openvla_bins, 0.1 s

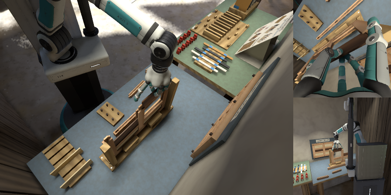R 38 -28 755, -7 55 83, 73 60 -33, 3, tips 0 -10 147, 94 -31 143, 6 7 147, -6 7 147, -89 -29 145. Base. Camera 934, 5 -53 -85

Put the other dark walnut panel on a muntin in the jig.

128 135 139 128 128 128 0 128 128 128 128 128 128 128 128 128 128 128 128 128 128 128 128 128 128
